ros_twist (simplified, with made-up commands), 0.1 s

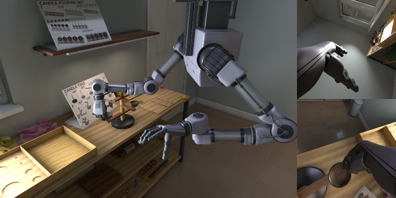R 548 -192 130, -19 -39 -90, 14 90 -42, 0, tips 14 42 124, 21 53 125, 5 52 125, -12 43 56, -28 40 51. L 314 365 309, 59 53 -61, -77 13 -62, 96, tips 15 12 123, 26 -105 124, 5 -106 125, -16 -106 122, -40 -102 103. Base. Camera 408 1022 851, -10 -89 -44, -99 10 1

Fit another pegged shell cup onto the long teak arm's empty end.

right_twist: {linear: {x: -0.004, y: -0.001, z: -0.021}, angular: {x: 0.01, y: -0.04, z: 0.00}}
right_gripper: {position: 0.000}
right_thumb: {thumb_x: 0.000, thumb_y: 0.000, thumb_z: 0.000}
right_index: {index_x: 0.000, index_y: 0.000, index_z: 0.000}
right_middle: {middle_x: 0.000, middle_y: 0.000, middle_z: 0.000}
right_ring: {ring_x: 0.000, ring_y: 0.000, ring_z: 0.000}
right_little: {little_x: 0.000, little_y: 0.000, little_z: 0.000}
left_twist: {linear: {x: 0.000, y: 0.000, z: 0.000}, angular: {x: 0.00, y: 0.00, z: 0.00}}
left_gripper: {position: 0.096}
left_thumb: {thumb_x: 0.000, thumb_y: 0.000, thumb_z: 0.000}
left_index: {index_x: 0.000, index_y: 0.000, index_z: 0.000}
left_middle: {middle_x: 0.000, middle_y: 0.000, middle_z: 0.000}
left_ring: {ring_x: 0.000, ring_y: 0.000, ring_z: 0.000}
left_little: {little_x: 0.000, little_y: 0.000, little_z: 0.000}
cmd_vel: {linear: {x: 0.000, y: 0.000}, angular: {z: 0.00}}
